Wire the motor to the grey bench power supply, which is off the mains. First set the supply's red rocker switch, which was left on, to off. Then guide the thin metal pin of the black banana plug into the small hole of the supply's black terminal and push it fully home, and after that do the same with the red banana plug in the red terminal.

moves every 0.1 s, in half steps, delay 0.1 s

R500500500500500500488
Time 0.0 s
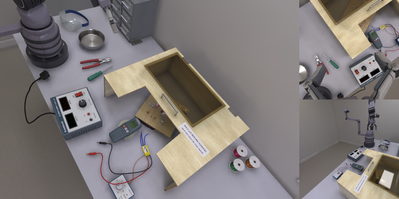C557 R488615390539591490523480405092

R492514497502502502500
R481536491503506506466
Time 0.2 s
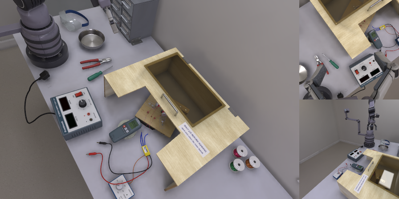C557 R488615390539592491523480405089

R468558483501510508500
R455578478497512508460
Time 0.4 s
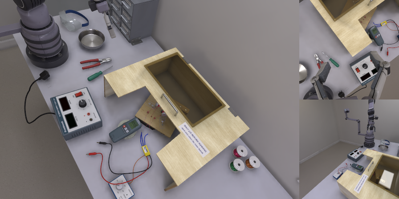C557 R485621389536593490520482404074

R449588475493514505465
R445590472491516505460
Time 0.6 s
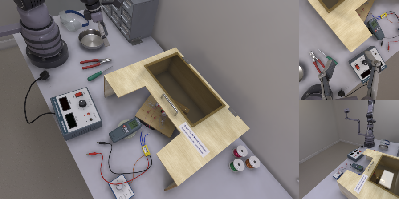C557 R479630386533593487516481403055

R447588474491514505461
R445590474493514505460
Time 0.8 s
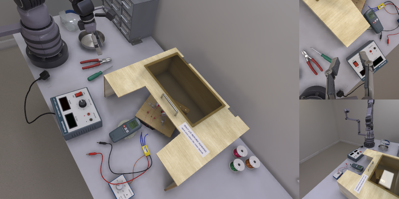C557 R473640383531593482510478403037

R447588474495514503500
R447588474495514503500
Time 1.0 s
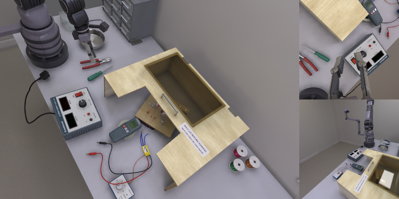C557 R467650380528594479505476403019

R447590474495514503500
R449590475498514502500
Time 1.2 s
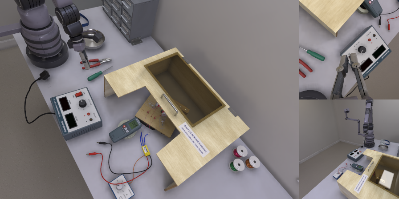C557 R462660377526593476501475403001

R453590473499512504500
R461586474501510504500
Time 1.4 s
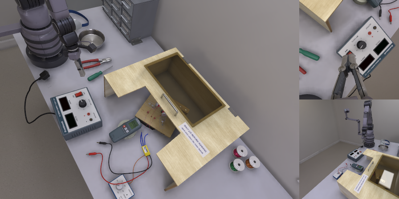C557 R456671375524594474496474403000

R472574482501508504500
R487554490503504505500
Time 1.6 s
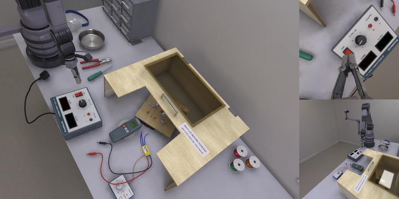C557 R452680372521594474493475403000

R497530494
R500510498
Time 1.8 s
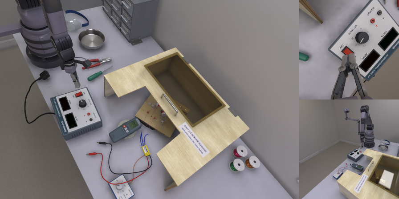C557 R451685371520595475492476403000

R502500500500502500500
hold
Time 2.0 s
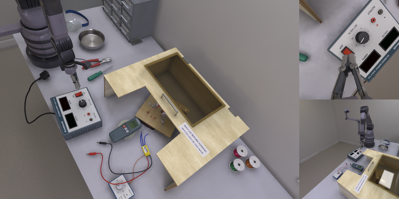C557 R451686371519595475492476403000

hold
R505510497
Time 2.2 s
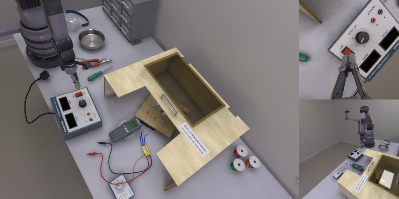C557 R451686371519595475491476403000

R511526491
R512536489
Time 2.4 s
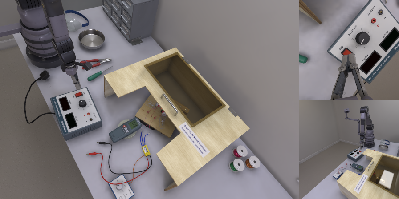C557 R452688370519595475491476403000

R509538491
R507532495
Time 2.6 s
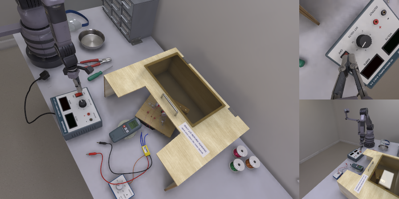C557 R453692369519595475491476403000

R505520497
R502512498
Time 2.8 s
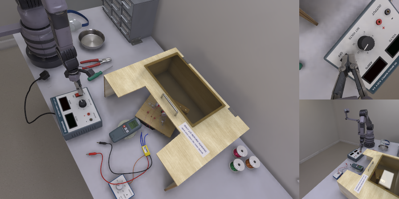C557 R454695369519595475491476403000

R500512500
hold
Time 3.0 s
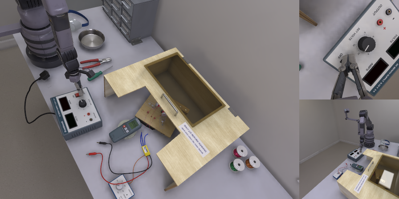C557 R454696369519595475491476403000

R498504500500500500511
R502488498
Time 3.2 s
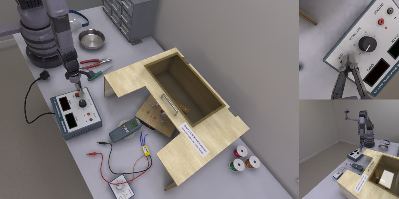C557 R454697369519595475491476403000

R509468493498498498521
R528462476500498500500
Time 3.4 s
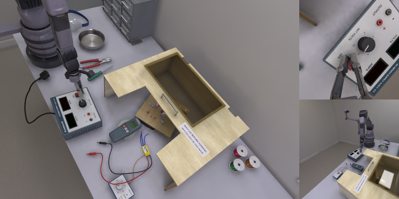C557 R454695368520595475491476403010

R549470452505498505500
R561484436515500510500
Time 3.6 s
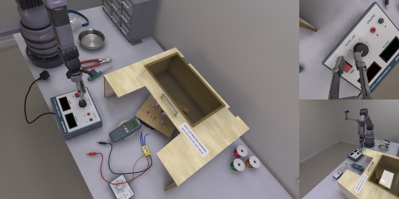C557 R458691365519595475492476403021

R561494428520502513500
R555502425524502515500
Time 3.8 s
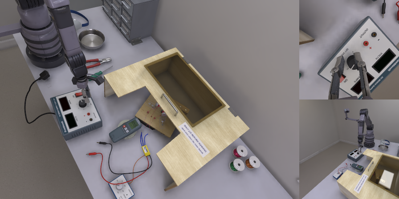C557 R465690357515597482493483402021

R550506420526502516500
R544508415527504512500
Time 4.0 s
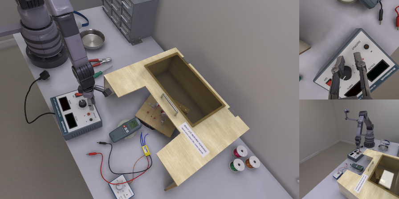C557 R471690348509599491493492401021

R540512413527504512500
R535514420523504509500
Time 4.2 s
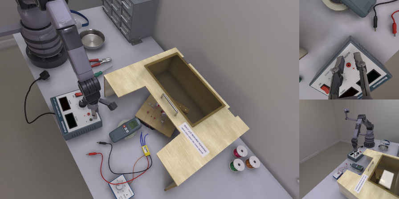C557 R476691339505600502492502400021

R528514427520502505500
R526516433516500502500
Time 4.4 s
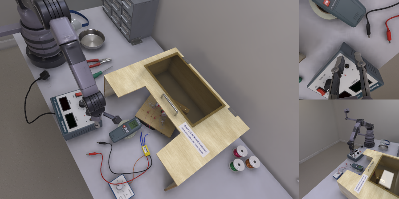C557 R480693330501599511490511401021

R522522443
R521526452502500498500
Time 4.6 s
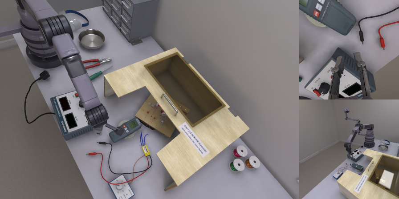C557 R482695323500599516490516402021

R518530458503498496500
R512532473501498496500
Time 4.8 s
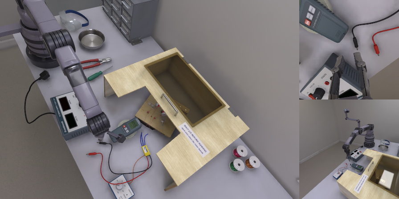C557 R484698319501599517491517402021

R506530487
R503518494
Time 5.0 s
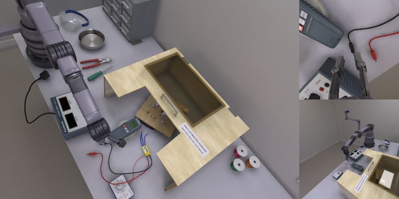C557 R485702317502598517492517402021

hold
hold
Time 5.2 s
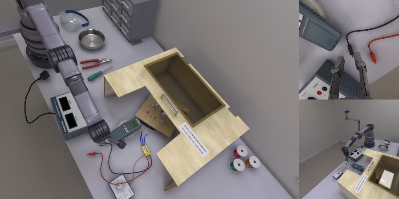C557 R485703316502598517492517402021

hold
hold
R502512502498500500500
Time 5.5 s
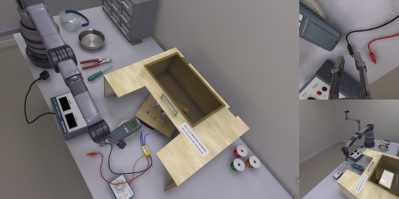C557 R485703316502599517492517402021

R501528504496500501500
R501534504495500503500
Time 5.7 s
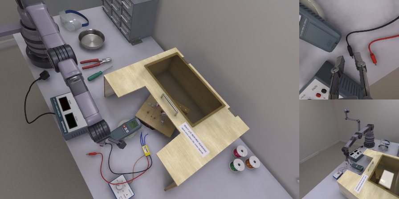C557 R485705316502599516492516402021

R501536504496500501500
R501532504
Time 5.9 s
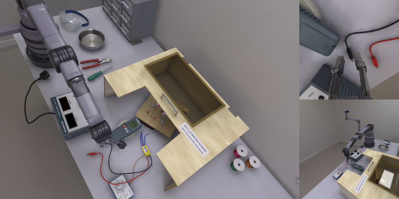C557 R485709317501599514491514401021

R499526504
R500520502
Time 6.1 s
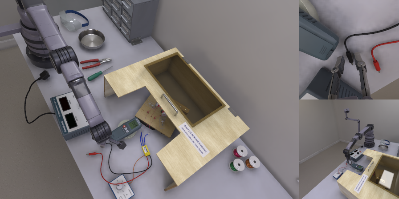C557 R485713317501599514491514401021

R502512500
hold
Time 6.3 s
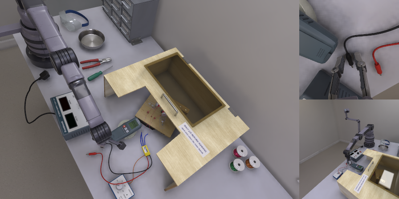C557 R485715318501599514491514401021

hold
hold
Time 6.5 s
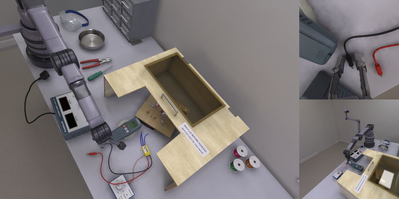C557 R485715318501599514491514401021

R500500500500500500479
hold
hold
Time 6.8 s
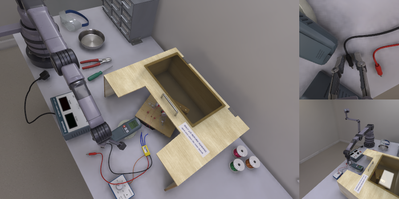C557 R485715318501599514491514401020

hold
hold
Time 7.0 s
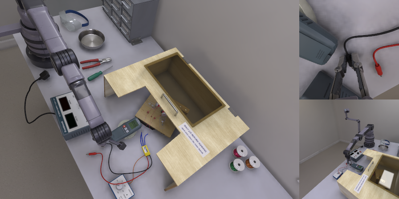C557 R485715318501599514491514401010

hold
hold
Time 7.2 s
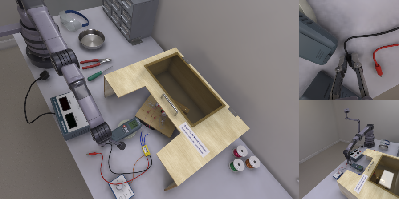C557 R485715318501599514491514401010

hold
R496488499
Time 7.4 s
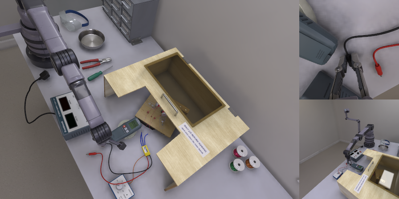C557 R485715318501599514491514401009

R492464501499500496500
R487456504498500488500
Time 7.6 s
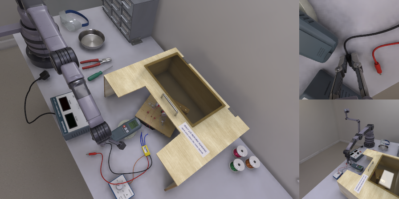C557 R485713318502599514492514401009

R482464512497502477500
R478474515496502469500
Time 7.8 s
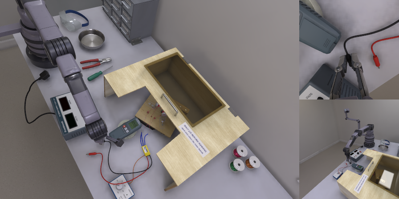C557 R484708318508599512492513401009

R479478517495502465500
R481478520495502465500
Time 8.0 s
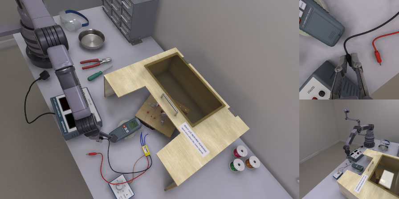C557 R481705320521597510493512401009

R481478522495502465500
R483476520495504465500
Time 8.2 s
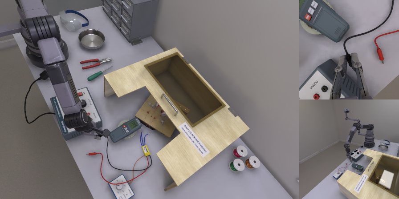C557 R479703322534594508493510401009

R488472516493504463500
R490470513493502463500
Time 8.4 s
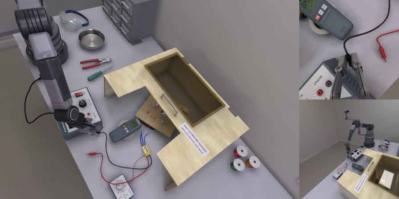C557 R477700324547588505493509401009

R493468509495502465500
R493466507495502463500
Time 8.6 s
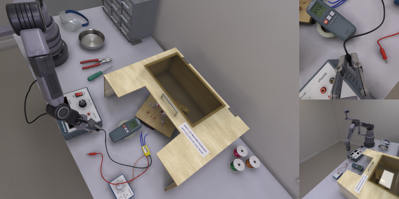C557 R476697325558581502493507401009

R490468511493502463500
R488472514493502463500
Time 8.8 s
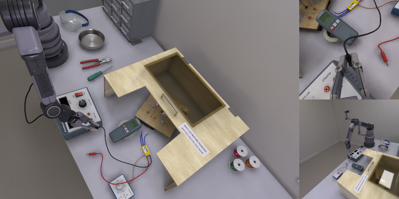C557 R475693326569572500493506400009

R487478518493502463500
R487482522493502463500
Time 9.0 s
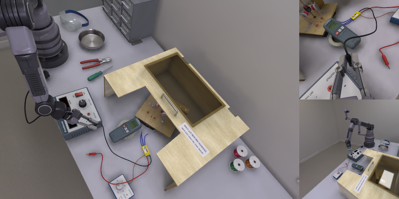C557 R474690328579562497493504400009

R485488524493502465500
R482492526493502465500
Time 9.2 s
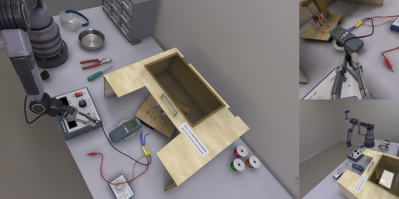C557 R472688331586550495492503400009

R479498531495502465500
R481504532496502469500
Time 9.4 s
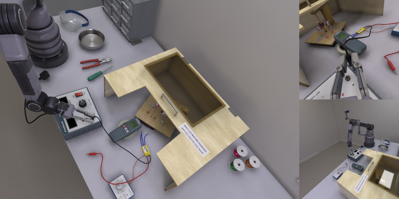C557 R470688334592538493492501400009

R487512522497500481500
R492516513497500492500
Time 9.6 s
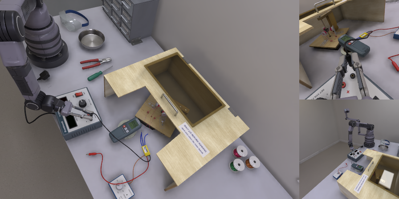C557 R468688337596528491491500400009

hold
R500504502
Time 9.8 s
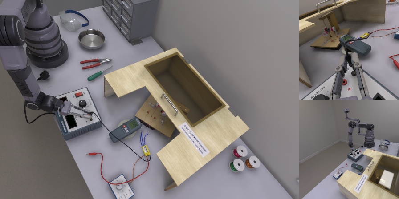C557 R467690338596526491491500400009

hold
R500500500
R498502500
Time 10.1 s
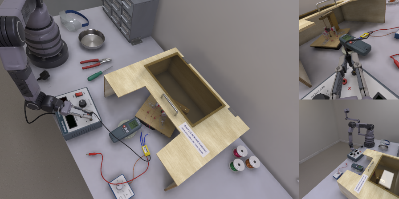C557 R467690338596526491491500400009

R496508499500500502500
R496512499
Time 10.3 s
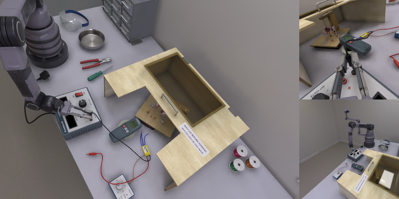C557 R467691338596526491491500400009

R498512500
R498510500
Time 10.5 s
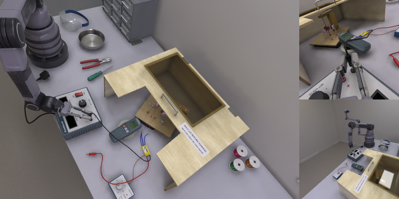C557 R467692338596527491491499400009

R500510500
R500510500
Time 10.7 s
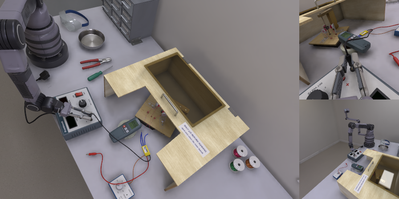C557 R466693338596527491491499400009

R500512500
R500514500500500502500
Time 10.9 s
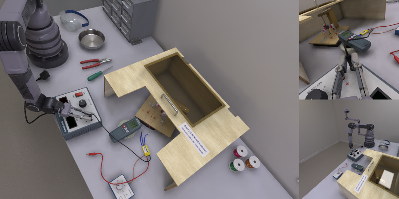C557 R467694338596526491491500400009

R500514500
R498516500
